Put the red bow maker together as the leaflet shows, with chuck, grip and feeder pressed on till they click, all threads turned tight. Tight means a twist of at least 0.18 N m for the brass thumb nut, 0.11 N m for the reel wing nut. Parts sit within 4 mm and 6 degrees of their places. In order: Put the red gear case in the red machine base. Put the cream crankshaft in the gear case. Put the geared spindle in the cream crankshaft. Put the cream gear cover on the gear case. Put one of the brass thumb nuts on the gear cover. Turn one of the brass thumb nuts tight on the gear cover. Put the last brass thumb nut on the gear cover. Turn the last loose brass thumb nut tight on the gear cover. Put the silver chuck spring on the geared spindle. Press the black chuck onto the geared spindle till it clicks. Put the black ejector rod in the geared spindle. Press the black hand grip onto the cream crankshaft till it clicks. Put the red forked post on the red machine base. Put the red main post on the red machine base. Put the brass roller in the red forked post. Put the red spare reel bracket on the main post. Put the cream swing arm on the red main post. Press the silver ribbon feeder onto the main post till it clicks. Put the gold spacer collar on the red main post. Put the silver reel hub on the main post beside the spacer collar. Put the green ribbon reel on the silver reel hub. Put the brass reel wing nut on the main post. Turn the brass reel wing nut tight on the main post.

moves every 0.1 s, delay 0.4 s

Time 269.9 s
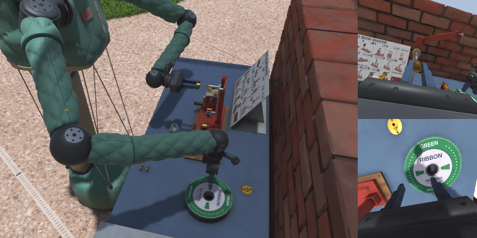C544 R533752423500600500478500402066e420654383 L523707518598500478478500402020e507688649

R499497502 L499498503
hold
hold
hold
hold
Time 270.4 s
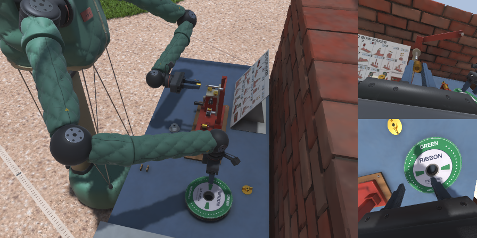C544 R533753423500600500478500402066e420654383 L523707518598500478478500402020e508688649

L508498500
L515498499
L516498499e504494497
L511499499
L509498499
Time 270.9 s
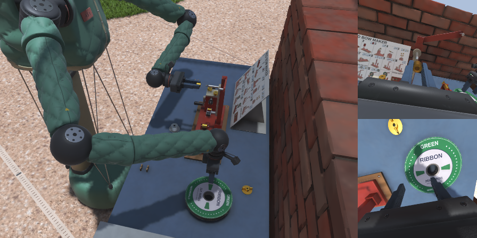C544 R533753423500600500478500402066e420654383 L524707518597500478478500403020e507687649

L508498499
L506498499
L503499499
L501499500
L501499501
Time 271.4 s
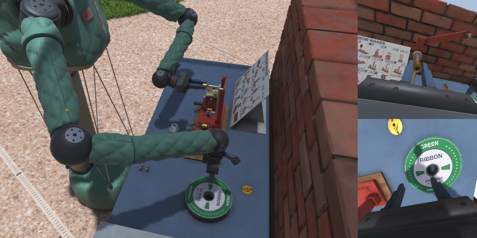C544 R533753423500600500478500402066e420655383 L531707517598500478478500402020e509686649

L501499502
L500499503
L500498503
L501497502
L501497500
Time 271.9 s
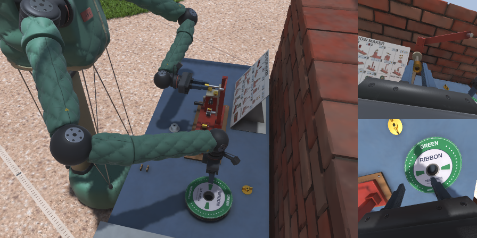C544 R533752423500600500478500402066e420655383 L533707516598500478478500402020e509685649

L500498499e503498494
L501499499e503497494
L503499500
hold
L502500501
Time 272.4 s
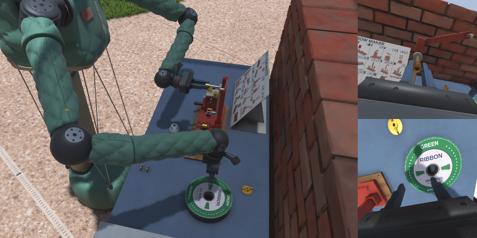C544 R533753423500600500478500402066e420655383 L534707516598500478478500402020e509685650

hold
hold
hold
L510498499
L522499497e504495495
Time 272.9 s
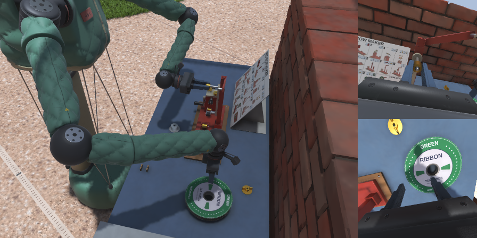C544 R533753423500600500478500402066e420655383 L535707516598501478478500402020e510684649

L523499497e505493494
L516499497500500500500
L511499499
L506499500
L503499501
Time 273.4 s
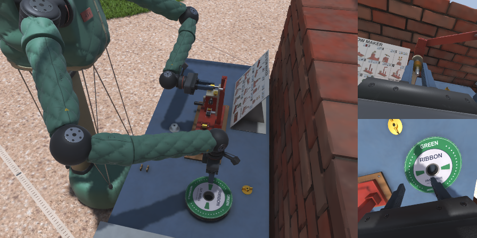C544 R533752423500600500478500402066e420655383 L542707515598500478478500402020e511682648

L501499501
hold
hold
L499500501500500500510
hold
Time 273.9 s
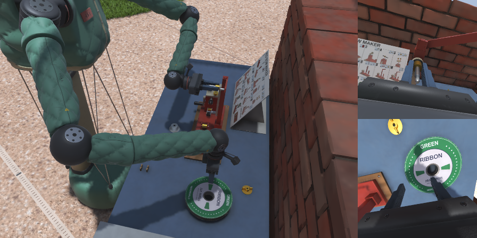C544 R533752423500600500478500402066e420655383 L545707514598500478478500402020e511682648

hold
hold
L493498503
L482498505
L470498508e497506499
L459499510e496508499
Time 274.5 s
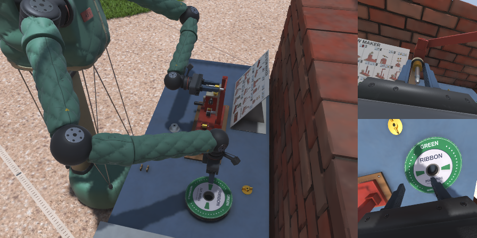C544 R533753423500600500478500402066e420655383 L545707514598501478478500402030e511682648

L458501510501500505500e494510500
L463506508503500512500e493511500
L469509506504499517500e494510499
L470514505504499519500e493512498
L470517504504500519500e492513498
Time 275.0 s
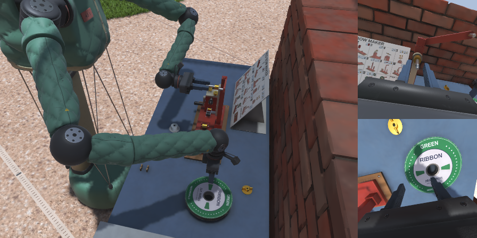C544 R533752423500600500478500402066e420655383 L529708517597504478478500403030e509686649

L471519503504500518500e492515497
L470522503504500519500e491516496
L471524502504500519500e490516496
L472525502504500518500e489516496
L473526501504500518500e489516496
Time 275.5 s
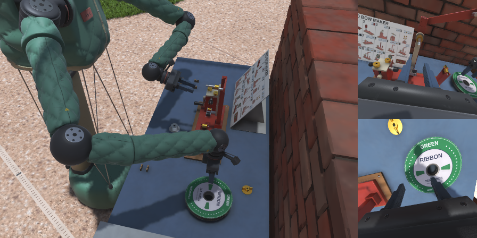C544 R533753423500600500478500402066e420655383 L515715519592533479478500402030e506690649

L474528501504500519500e489516496
L476529501504500519500e488516497
L477530501505500519500e488516497
L479530501504500519500e488514497
L481531500504500519500e489513498
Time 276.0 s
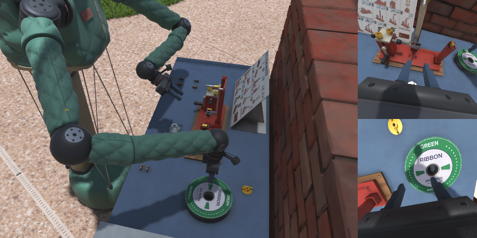C544 R533752423500600500478500402066e420655383 L501728519576563483478500402030e500699648

L484531500504500519500e489513498
L488530500504500519500e491511498
L491531500504500519500
L496528500503500516500
L500522501502501510500
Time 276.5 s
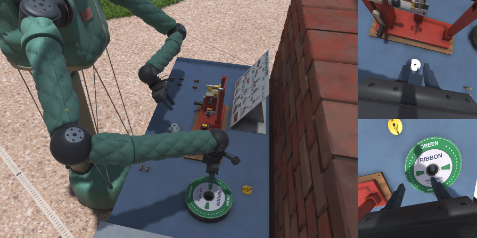C544 R533752423500600500478500402066e420655383 L490745519550586489478500402030e493707647

L502513501
L501505501
hold
L499499501
hold
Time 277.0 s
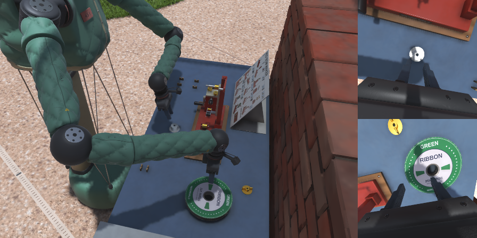C544 R533753423500600500478500402066e420655383 L488760519525597494478500403030e488713647

L501504501500500500528
L504514500e500501497
L506524500e498503497
L507529499500499500500e496505497
L507528500e495505496
L506525500e496505496
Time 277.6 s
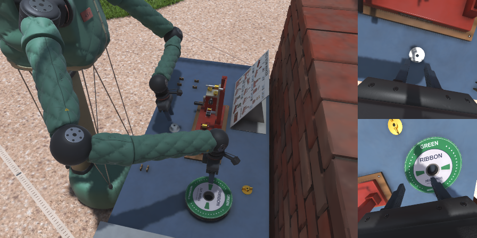C544 R533753423500600500478500402066e420655383 L489763519525597494478500403058e488713647

L505519500
L503514500
L502509500
hold
hold
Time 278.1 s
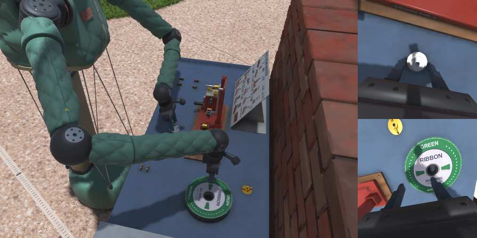C544 R533753423500600500478500402066e420655383 L492776518525597495478500402058e486715647

L500498502
hold
hold
L499499501500500500460
L499499501500500500460
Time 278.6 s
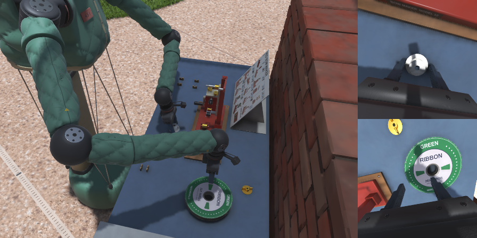C544 R533753423500600500478500402066e420655383 L493780518525597495478500402058e485716646

L499499501500500500460
L499499501499500500460
L499499501499500500490
L500499501500500500490
L500497501500500500490
L500488500
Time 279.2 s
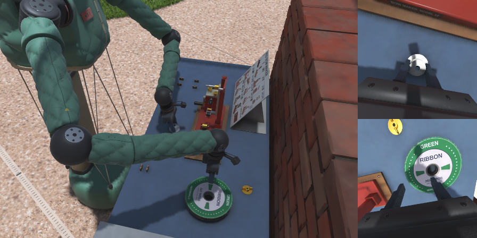C544 R533753423500600500478500402066e420655383 L493780518525597495478500402036e485716646

L500478501499500498500
L501472501498500491500e508492499
L503470501497500485500e509491500
L504468500496500482500e508492500
L505468501496500481500e506494500
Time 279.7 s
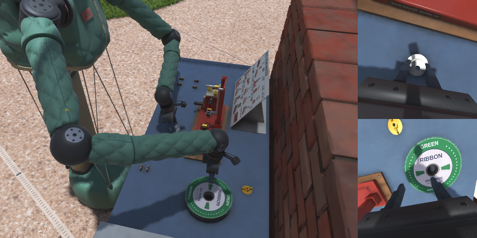C544 R533753423500600500478500402066e420655383 L493778518525597494478500402036e485716647

L506468502496500481500e507494500
L506467502496500481500e508493500
L507465503496500481500e508492500
L506466503496500481500e508491500
L507466503495500481500e509491499
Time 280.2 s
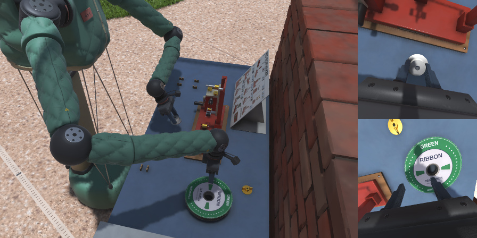C544 R533752423500600500478500402066e420655383 L496763518549587489479500402036e488712648

L507465503496500481500e509491499
L508464504496500481500e510489498
L508465503496500481500e510488498
L509465503495500481500e511488498
L510466503495500481500e511488498
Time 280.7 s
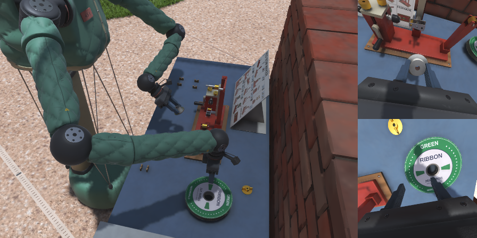C544 R533753423500600500478500402066e420655383 L499746519575564483478500402036e492708649

L511467503496500481500e511487498
L511468502496500481500e511487497
L512469502496500481500e511486497
L513472501496500482500e509489498
L516473500495500482500e500499503
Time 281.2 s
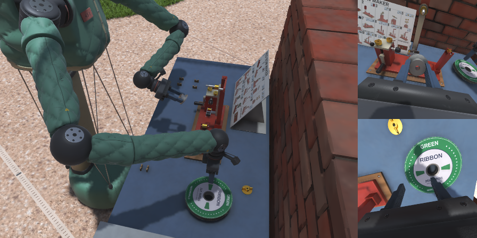C544 R533753423500600500478500402066e420655383 L505726520593530479478499402036e498701649

L517477500495500481500e496503504
L519481500496500480500e501498500
L520485499496500482500e507491495
R499499501 L519492498497500488500e507492494
L516496497e505494495
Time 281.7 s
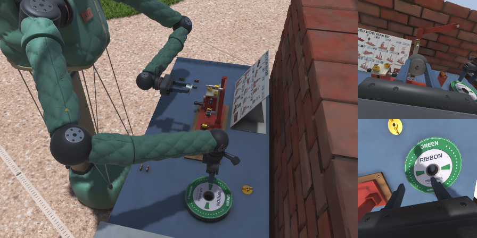C544 R533753423500600500478500402066e420655383 L512712520598500478478499402036e501697649

L509498499500500499500
hold
hold
hold
L506499500
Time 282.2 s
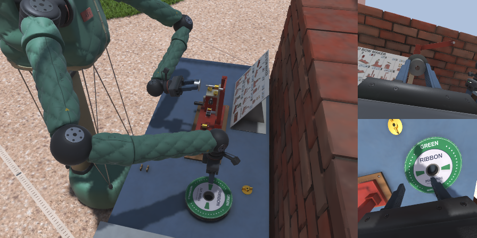C544 R533753423500600500478500402066e420655383 L523707518594474479478500402036e503695649

L513498499
L514498499
L511498500
L509499500e504496497
L508499499e505495496
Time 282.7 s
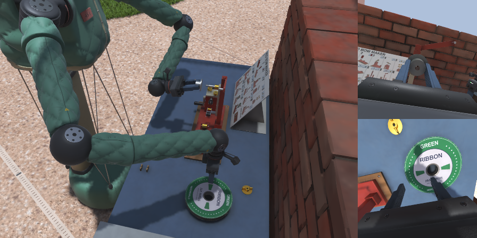C544 R533753423500600500478500402066e420655383 L525707518594474479478500402036e503694649

L505499499
L502498499
L501499500
hold
L500499502
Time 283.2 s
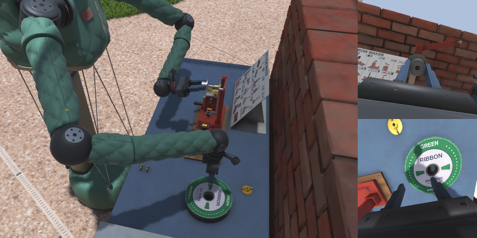C544 R533753423500600500478500402066e420655383 L531707517594474479478500402036e504692649

L500498503
hold
L500497501
L500497500
L501498500
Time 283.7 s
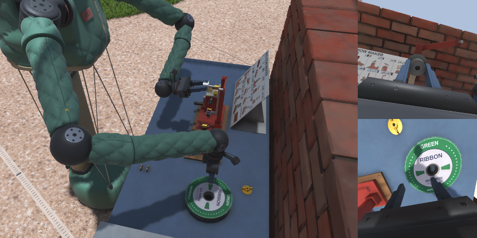C544 R533753423500600500478500402066e420655383 L531707517594474479478500402036e504692649

L502498500
L503499500
hold
hold
hold
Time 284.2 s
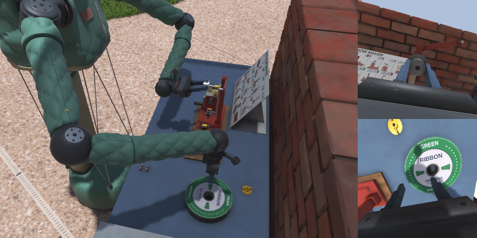C544 R533753423500600500478500402066e420655383 L532706517594474479478500402036e505692649

hold
R500509502500500501531 L508498500
R500521502 L516498498e504495495
R500530503 L516499498e505494495
R501531502 L510499498
R499528502 L504499500
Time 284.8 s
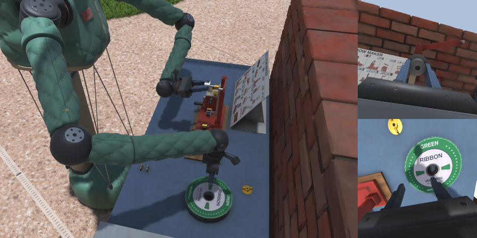C544 R533753423500600500478500402066e420655384 L533707516594474479478500402036e505692649

R498521501 L501499501
R499516501
R499512502
R500506501
hold
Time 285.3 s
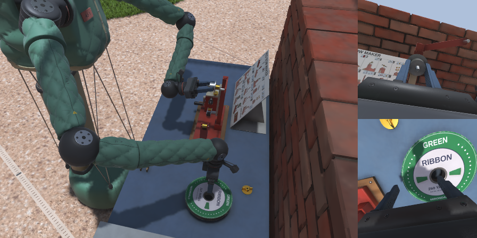C544 R534768423499600500478500402097e423662387 L539706515594474479478500402036e506690648

hold
R499498501
R499498501500501500494 L499499501500500500511
hold
hold
